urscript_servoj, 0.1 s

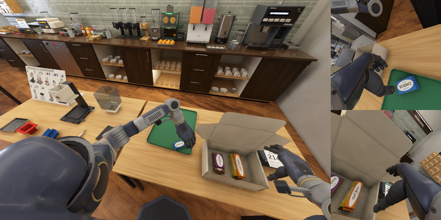R joints 16 5 20 129 32 -86 -29, 426 -300 203, 34 3 -94, 94 8 34, 96, tips 15 -12 123, 21 106 124, 4 106 125, -13 107 122, -28 104 102. L joints 30 50 -65 78 83 -93 -93, 443 57 97, 13 -12 -98, 63 78 -1, 57, tips 15 -10 124, 21 -83 125, 4 -83 126, -12 -83 122, -27 -86 110. Torso joints 616. Base. Camera 108 31 680, 65 27 -71, 39 -92 0
servoj([0.2873, 0.0870, 0.3434, 2.2589, 0.5653, -1.5023, -0.5050]) # right
rq_move(0) # right
set_thumb([0.015, -0.012, 0.123]) # right
set_index([0.021, 0.106, 0.124]) # right
set_middle([0.004, 0.106, 0.125]) # right
set_ring([-0.013, 0.107, 0.122]) # right
set_little([-0.028, 0.104, 0.102]) # right
servoj([0.5278, 0.8670, -1.1426, 1.3657, 1.4492, -1.6160, -1.6290]) # left
rq_move(103) # left
set_thumb([0.015, -0.010, 0.124]) # left
set_index([0.021, -0.083, 0.125]) # left
set_middle([0.004, -0.083, 0.126]) # left
set_ring([-0.012, -0.083, 0.122]) # left
set_little([-0.027, -0.086, 0.110]) # left
set_torso([0.616])
set_base([0.000, 0.000, 0.0000])

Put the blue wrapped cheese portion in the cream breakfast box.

servoj([0.2877, 0.0856, 0.3438, 2.2590, 0.5663, -1.5014, -0.5059]) # right
servoj([0.5169, 0.8934, -1.1759, 1.2233, 1.4690, -1.6433, -1.8367]) # left
rq_move(101) # left
set_index([0.021, -0.082, 0.125]) # left
